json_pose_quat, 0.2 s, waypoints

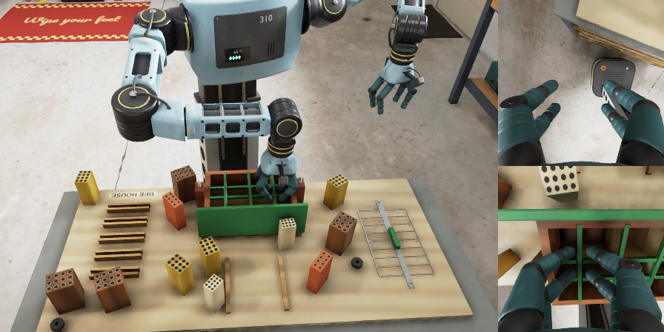R 423 -53 956, -2 -4 -100, -29 -95 5, 13, tips 19 -15 131, 19 15 131, -19 14 131, -19 -15 131. L 293 350 1038, 0 0 -100, 0 -100 0, 59, tips 19 38 131, 19 -38 131, -19 -38 131, -19 38 131. Base. Camera 1058 -367 1681, -69 27 -67, 36 93 0
{"right": {"position": [0.423, -0.053, 0.956], "rotation": [0.022, 0.989, -0.148, -0.004], "gripper": 0.013, "thumb": [0.019, -0.015, 0.131], "index": [0.019, 0.015, 0.131], "middle": [-0.019, 0.014, 0.131], "ring": [-0.019, -0.015, 0.131]}, "left": {"position": [0.293, 0.350, 1.038], "rotation": [0.000, 1.000, 0.000, -0.001], "gripper": 0.059, "thumb": [0.019, 0.038, 0.131], "index": [0.019, -0.038, 0.131], "middle": [-0.019, -0.038, 0.131], "ring": [-0.019, 0.038, 0.131]}, "base": [0.000, 0.000, 0.000]}

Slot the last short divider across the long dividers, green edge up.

{"right": {"position": [0.429, -0.054, 1.011], "rotation": [0.023, 0.989, -0.149, -0.005], "gripper": 0.066, "thumb": [0.019, -0.042, 0.131], "index": [0.019, 0.041, 0.131], "middle": [-0.019, 0.042, 0.131], "ring": [-0.019, -0.042, 0.131]}, "left": {"position": [0.293, 0.351, 1.038], "rotation": [-0.001, 1.000, 0.000, 0.000], "gripper": 0.060}}
